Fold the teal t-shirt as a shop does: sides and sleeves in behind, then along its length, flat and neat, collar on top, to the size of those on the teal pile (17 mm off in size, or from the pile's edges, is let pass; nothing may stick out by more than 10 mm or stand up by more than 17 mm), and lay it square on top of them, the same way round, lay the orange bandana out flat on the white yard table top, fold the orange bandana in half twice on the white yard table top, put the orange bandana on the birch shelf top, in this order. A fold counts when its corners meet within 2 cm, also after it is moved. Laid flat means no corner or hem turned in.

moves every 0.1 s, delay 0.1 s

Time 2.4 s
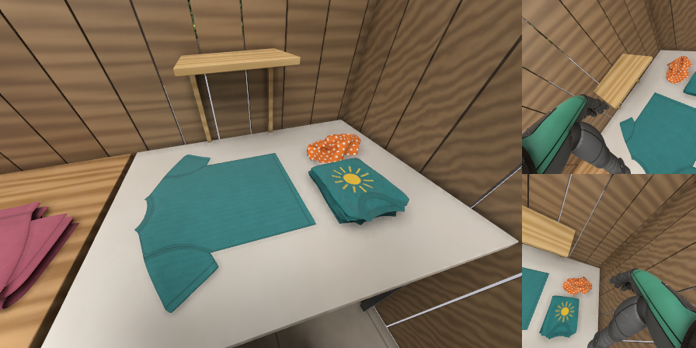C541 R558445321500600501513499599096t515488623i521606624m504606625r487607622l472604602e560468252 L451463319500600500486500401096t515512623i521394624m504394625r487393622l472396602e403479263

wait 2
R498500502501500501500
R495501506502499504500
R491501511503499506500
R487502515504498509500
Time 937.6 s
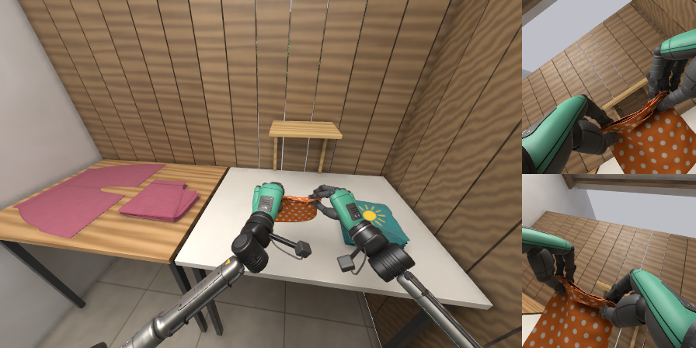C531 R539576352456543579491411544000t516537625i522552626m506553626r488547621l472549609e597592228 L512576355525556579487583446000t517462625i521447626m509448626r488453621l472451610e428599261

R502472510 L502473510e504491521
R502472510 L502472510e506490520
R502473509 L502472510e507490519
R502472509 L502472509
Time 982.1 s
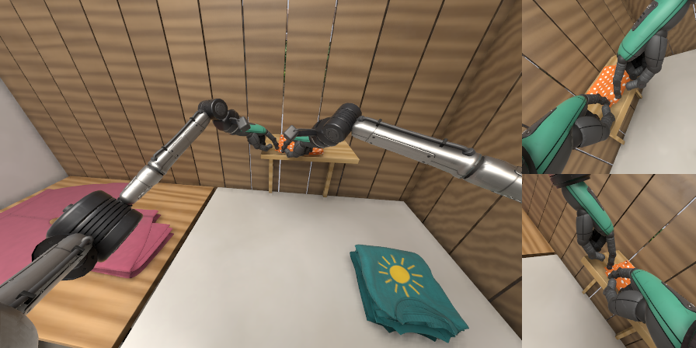C531 R526558374492596525472474592000t533578595i529611621m505541564r490537559l478538554e595531279 L498557386518597515426524438000t533422595i529390621m505459564r490463559l478463555e428552302

R500501502
R499501503i499497501
R499501504
R499501504
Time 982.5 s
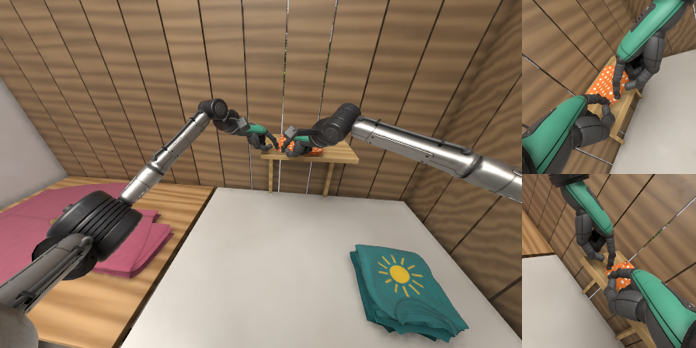C531 R525558374492596525472474592000t533578595i529610621m505541564r490537559l478538554e594531279 L498557386518597515426524438000t533422595i529390621m505459564r490463559l478463555e428552302

R500501504i500497500
R500501503
R500501503
R499501503
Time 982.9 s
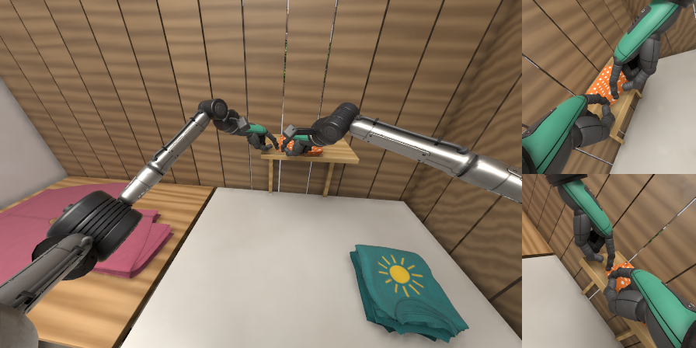C531 R525558376492596525472474592000t533578595i529609621m505541564r490537559l478538554e593531279 L498557386518597515426524438000t533422595i529390621m505459564r490463559l478463555e428552302

R500501503
R500502502i499499501
hold
Ri499499501
R500501501
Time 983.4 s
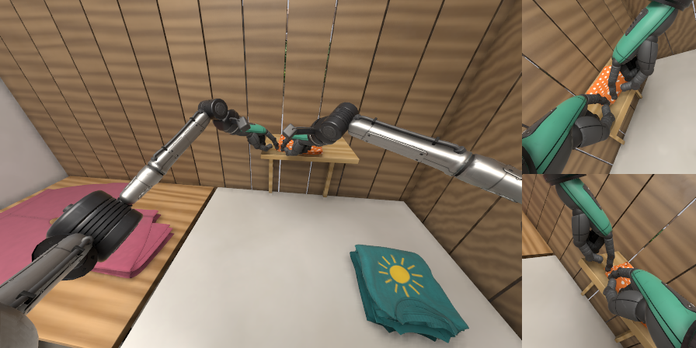C531 R525558377492596525472474592000t533578595i528610621m505541564r490537559l478538554e593531280 L498557386518597515426524438000t533422595i529390621m505459564r490463559l478463555e428552302

hold
hold
L499497501
L498495502
Ri500499501 L498495505
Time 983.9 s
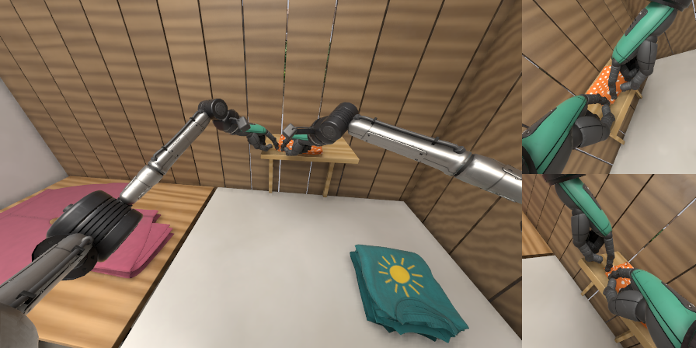C531 R525558377492596525472474592000t533578595i528610621m505541564r490537559l478538554e592531280 L498556386518597515426524438000t533422595i529390621m505459564r490463559l478463555e428552302

L498498506
L499501506
Ri500498501 L500504505
L500506503
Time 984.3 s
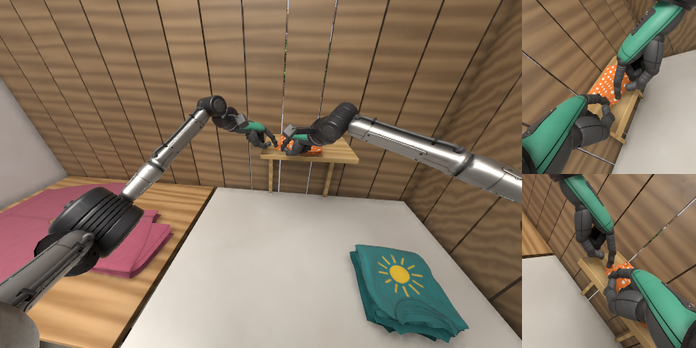C531 R525558377492596525472474592000t533578595i529611621m505541564r490537559l478538554e592531280 L497555388518597515426524438000t533422595i529390621m505459564r490463559l478463555e429551303

Ri500497501 L500506501
L500504500
L500503500
hold
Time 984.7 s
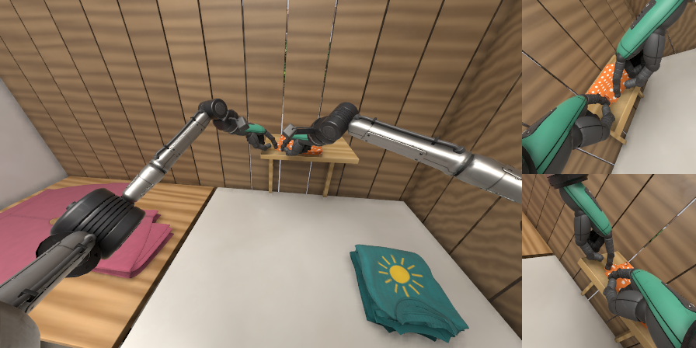C531 R525558377492596525472474592000t533578595i529610622m505541564r490537559l478538554e592531280 L497557388518597516426524438000t533422595i529390621m505459564r490463559l478463555e429551303

hold
Ri500497500
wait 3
L501501500i500502501
Ri500497502 L501501499
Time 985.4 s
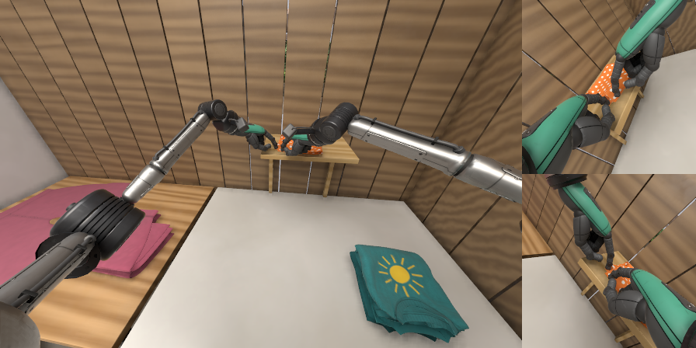C531 R525558377492597525472474592000t533578595i529610621m505541564r490537559l478538554e592531280 L497558388519597516426525438000t533422595i529389621m505459564r490463559l478463555e429552303

L501501498
L500501497
L500501497i500503501
L500501497
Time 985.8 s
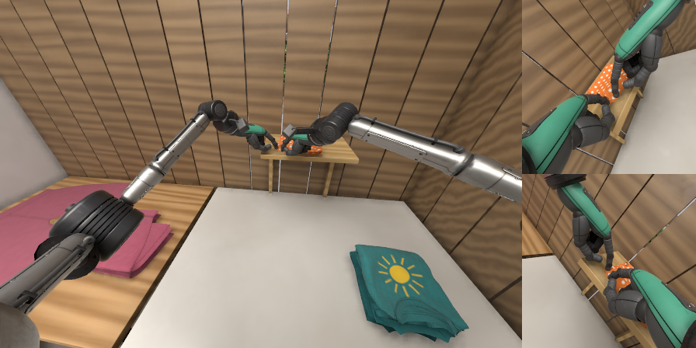C531 R525558377492596525472474592000t533578595i529610621m505541564r490537559l478538554e592531280 L498558387519597516426524438000t533422595i529389621m505459564r490463559l478463555e429552302

L499501497
Ri500497501 L499501497i500504501
L500501497
L500501497i500505502
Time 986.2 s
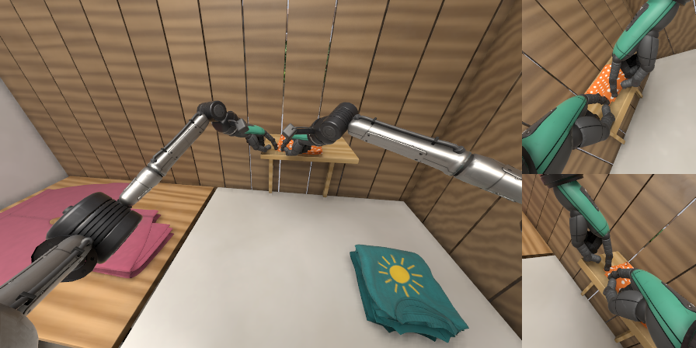C531 R525558377492596525472474592000t533578595i529610622m505541564r490537559l478538554e592531280 L497558386519597516426525438000t533422595i529389621m505459564r490463559l478463555e428553302

L500501497
hold
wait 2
R500500500
R500498500
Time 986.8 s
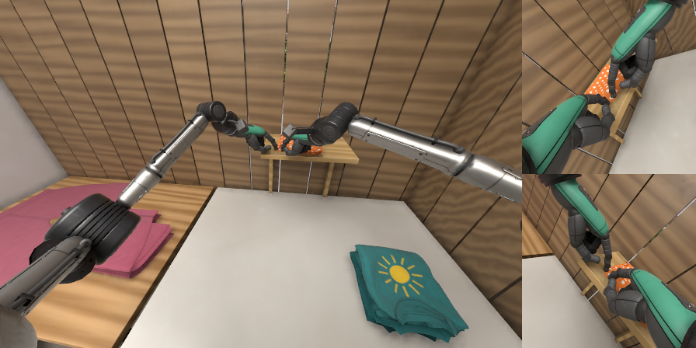C531 R525558377492596525472474592000t533578595i529610622m505541564r490537559l478538554e592531280 L497558385519597516426525438000t533422595i528390621m505459564r490463559l478463555e427553302

R500495500 Li501505502
R500492500
R500491500i500500499
R501491500i500502499
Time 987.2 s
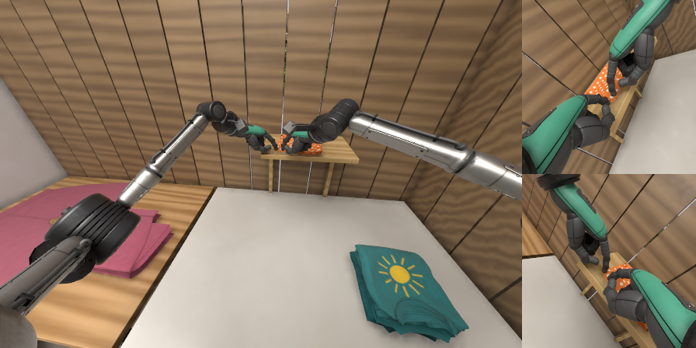C531 R525555377492597525472474592000t533578595i529607622m505541564r490537559l478538554e592531280 L497558385519597516426525438000t533422595i529390622m505459564r490463559l478463555e427553302

R502493500
R502494500i500502500 Li500504501
Ri500501500
hold
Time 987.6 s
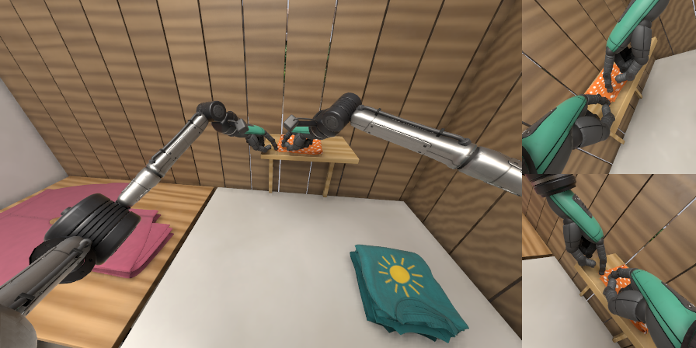C531 R526553376492597524472474592000t533578595i529610621m505541564r490537559l478538554e592530280 L497558385519597516426525438000t533422595i529390621m505459564r490463559l478463555e427553302

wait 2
Li499504501
hold
R500500501
hold
Li500505502
R500500500
hold
L500501499i500504502
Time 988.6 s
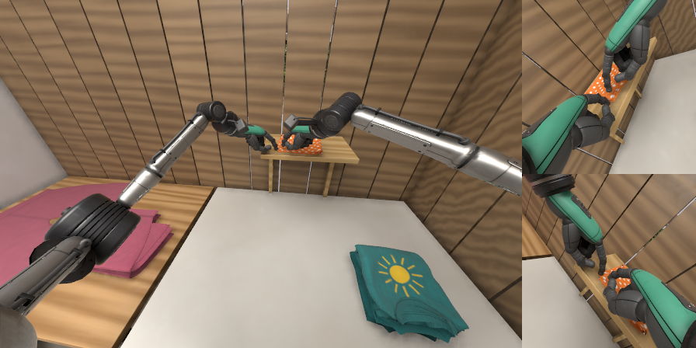C531 R526553377492597525472474592000t533578595i529610621m505541564r490537559l478538554e592529280 L498558385519597516426525438000t533422595i529390621m505459564r490463559l478463555e427553302

L500499499
L500497500
L500494500
L499491500
L498489501i500501500
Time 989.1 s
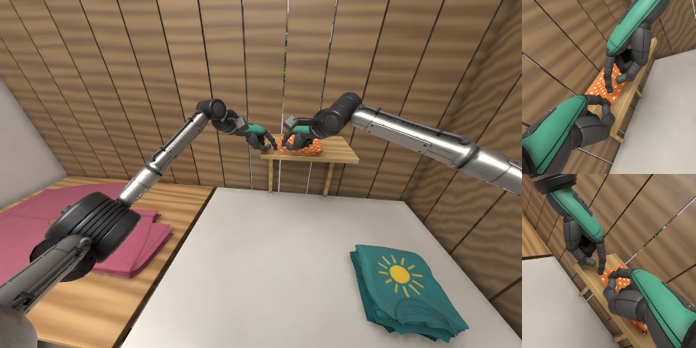C531 R526553377492597524472474592000t533578595i529610621m505541564r490537559l478538554e592529280 L497556385518597515426524438000t533422595i529393623m505459564r490463559l478463555e427553302

L498489502i500497499
L498492502i500496498
L497494502
L498496502
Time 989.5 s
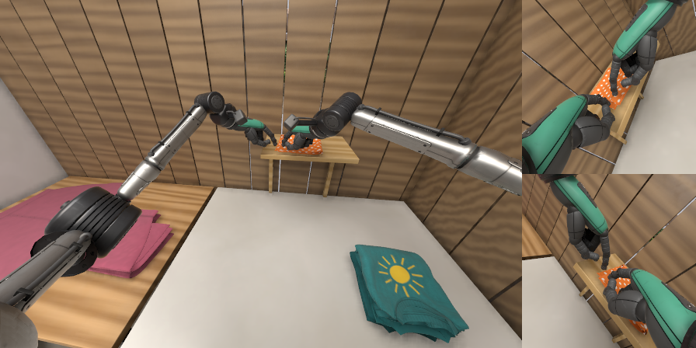C531 R526553377492597525472474592000t533578595i529610621m505541564r490537559l478538554e592529280 L497553386518597515426524438000t533422595i529391622m505459564r490463559l478463555e428550303

hold
hold
hold
R501496498 L499497498500499499500
R502492497501500500500 L498492497501498499500
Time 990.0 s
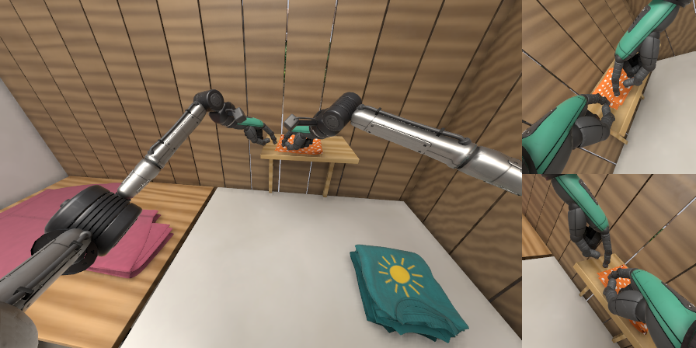C531 R526553377492597524472474592000t533578595i529610621m505541564r490537559l478538554e592529280 L496552386518597515426524438000t533422595i529390621m505459564r490463559l478463555e428550303

R504486494502500500500 L496487495502497499500
R506483492502500500500 L496483492502497499500
R509481490502500501500 L494482490502496498500
R510482488502500501500 L493482488502496498500
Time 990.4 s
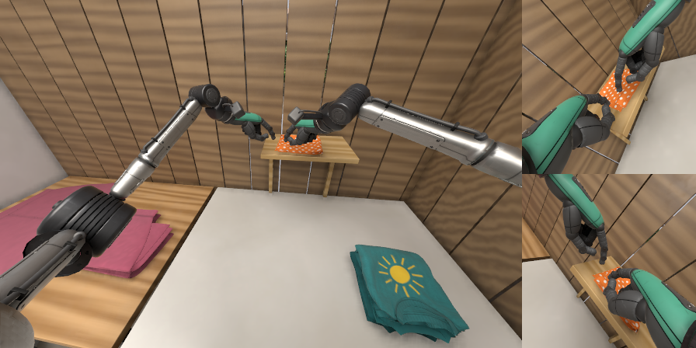C531 R528547374492596527472472592000t533578595i529610621m505541564r490537559l478538554e594528279 L495547384519596518429527435000t533422595i529390621m505459564r490463559l478463555e426550302

R511483486503500501500 L492484486502496498500
R511484485e515492487 L492485484502495498500
R513485484502500501500e516494486 L492486482502495497500
R513486482502500501500 L491487481502496497500
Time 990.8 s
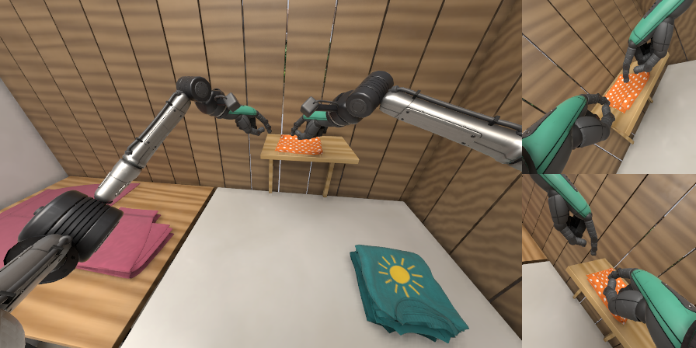C531 R532541369491595530472468591000t533578595i529610621m505541564r490537559l478538554e600527274 L492541379521595523434531432000t533422595i529390621m505459564r490463559l478463555e421551300

R515489481503500501500 L490490479502496498500
R515489481 L491490478502495498500
R515491481502500500500 L491493478501496498500
R514494481502500500500 L491495480501496499500
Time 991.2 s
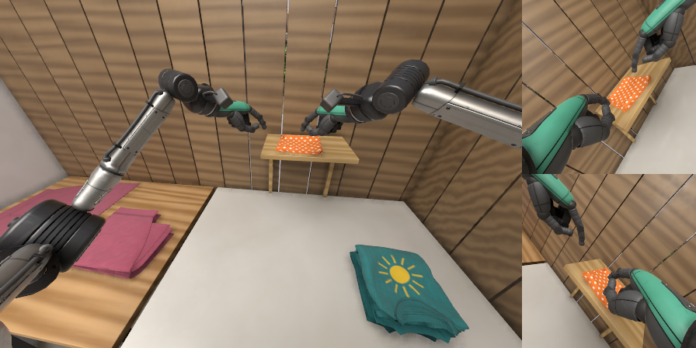C531 R538536362490594534473465590000t533578595i529610621m505541564r490537559l478538554e607526268 L488536370523593527440536429000t533422595i529390621m505459564r490463559l478463555e414553297

R511496485 L493496484501497499500
R508498489501500501500 L495498488501498499500
hold
L499500498
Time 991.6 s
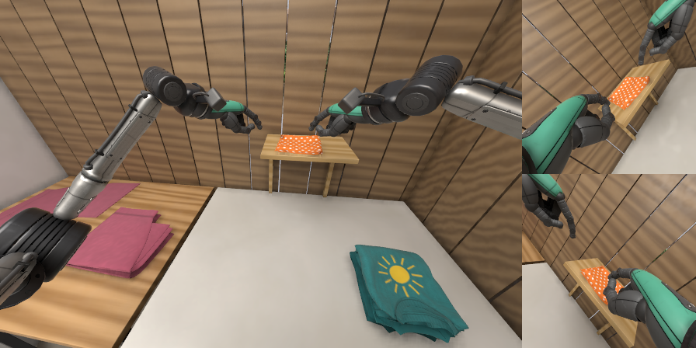C531 R542535356489593536473462589000t533578595i529610621m505541564r490537559l478538554e612527262 L485535364523593530443538427000t533422595i529390621m505459564r490463559l478463555e409554294

hold
R500500500 L500499500
hold
hold
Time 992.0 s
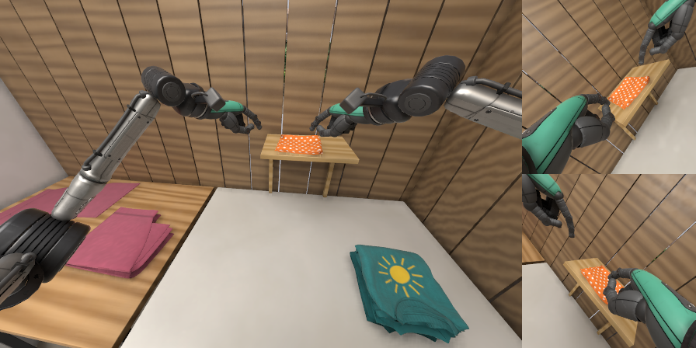C531 R542535356489593536473462589000t533578595i529610621m505541564r490537559l478538554e613527261 L485535364523593530443538427000t533422595i529390621m505459564r490463559l478463555e408554293

hold
Rt500493508i499499501m500499504
Rt497473523i496498502m500500524r500496511l501497505 L500500500
Rt490438531i494497502m499526552r499507543l501497527
Rt486428522i494496502m499559554r497543561l498521550
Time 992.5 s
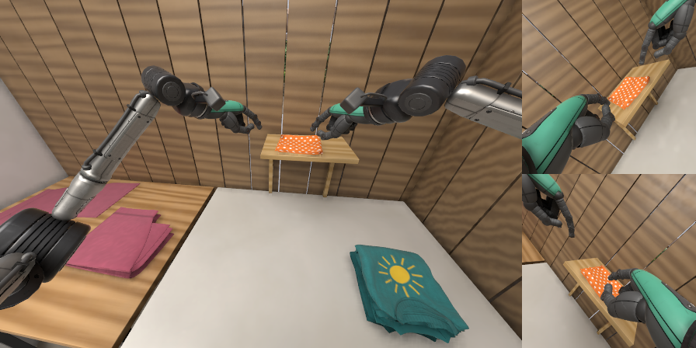C531 R542535356489593536473462589000t532563610i526609623m505538579r490534566l479536557e613527261 L485535364523593530443538427000t533422595i529390621m505459564r490463559l478463555e408554294

Rt486439507i496497501m499557535r498571547l491559545
Rt490463497m500537510r498562519l491565521
Rm500519500l497546497
Rt498493498r500511498l501516495
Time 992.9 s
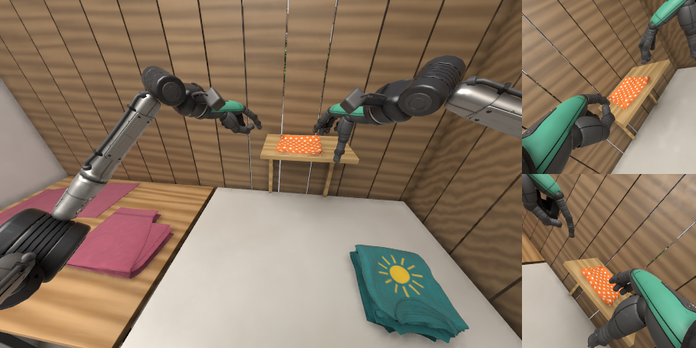C531 R542535356489593536473462589094t516492624i521605624m504598626r488601623l471592607e612527261 L485535364523593530443538427000t533422595i529390621m505459564r490463559l478463555e408554294

Rl502505498
Rl501502499 Lt500505506i499500500m500501503r500500501
Rl500503498 Lt497527524i497501502m500501520r500503512l500500502
Lt491556531i494504503m499478551r499493542l502504522
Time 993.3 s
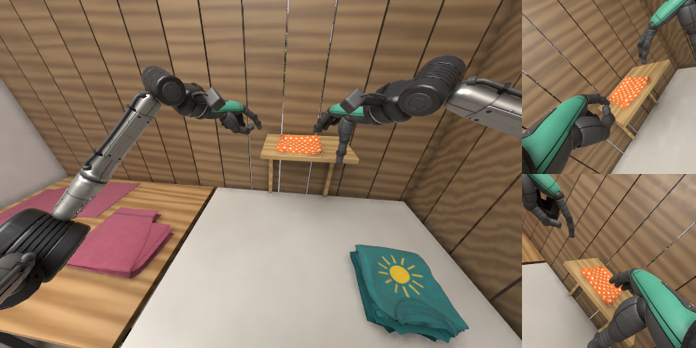C531 R542535356489593536473462589096t515488623i521606624m504606625r488607621l472602604e612527261 L485535364523593530443538427000t533425598i528390621m505460566r490463559l478463555e408554294

Lt485577522i494505503m499446556r498463560l499484548
Lt486562507i495504501m499436538r499436548l493445548
Lt490539496m499454511r499442522l492436526
Lt495517496i499500500m500479500r498468502l497452500
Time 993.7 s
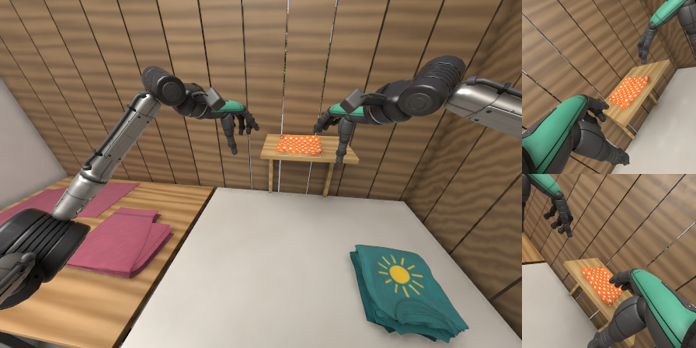C531 R542535356489593536473462589096t515488623i521606624m504606625r488607621l473602604e612527261 L485535364523593530443537427085t518501626i521396625m504406626r489418623l474431609e408554294

Lr499485498l500480494
Lr499492498l501492497
Ll500497498
Ll499497498
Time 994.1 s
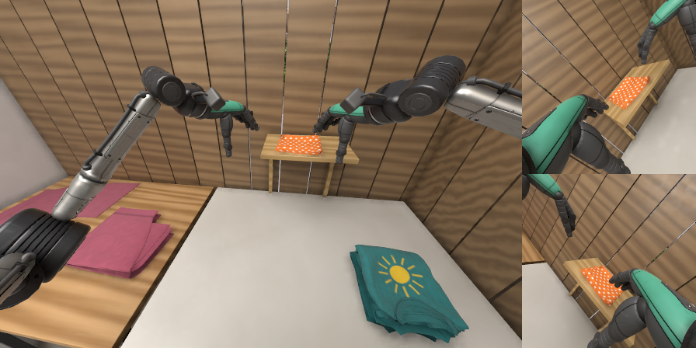C531 R542535356489593536473462589096t515488623i521606624m504606625r488607621l473602604e612527261 L485535364523593530443538427096t515512623i521394624m504394625r487395622l473398603e408554294

Lr500499500
Ll499496498
hold
hold
hold
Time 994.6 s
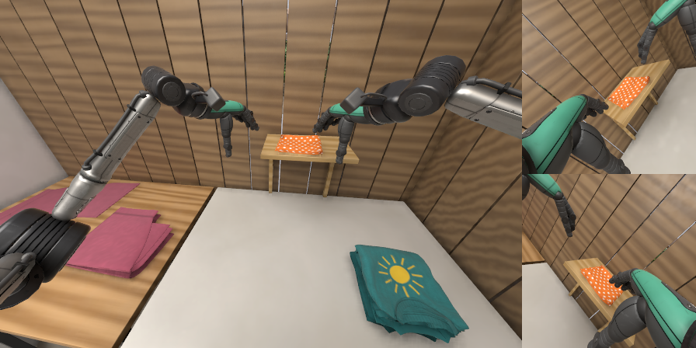C531 R542535356489593536473462589096t515488623i521606624m504606625r488607621l473602604e612527261 L485535364523593530443538427096t515513623i521394624m504394625r487393621l472397603e408554294

hold
hold
hold
hold
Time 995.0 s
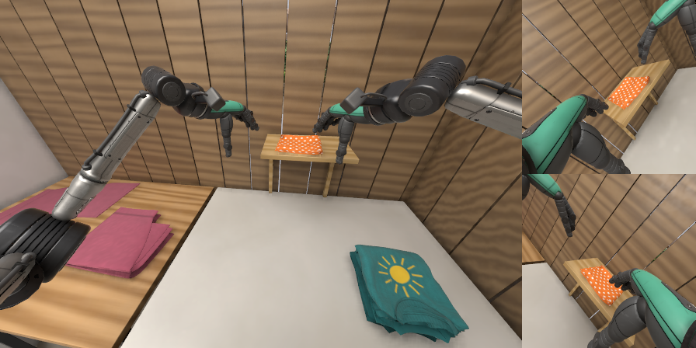C531 R542535356489593536473462589096t515488623i521606624m504606625r488607621l473602604e612527261 L485535364523593530443538427096t515513623i521394624m504394625r487393621l472395602e408554294

hold
hold
hold
hold
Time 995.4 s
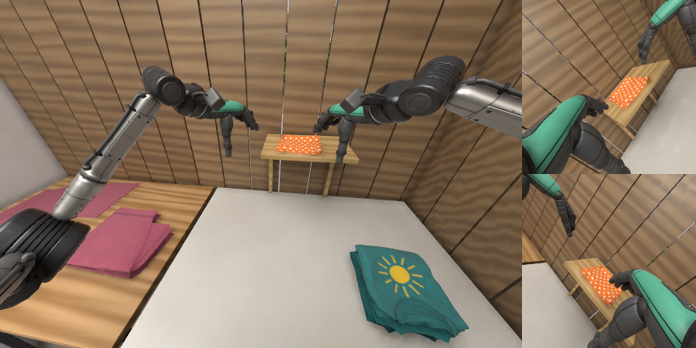C531 R542535356489593536473462589096t515488623i521606624m504606625r488607621l473602604e612527261 L485535364523593530443538427096t515513623i521394624m504394625r487393621l472395602e408554294

done
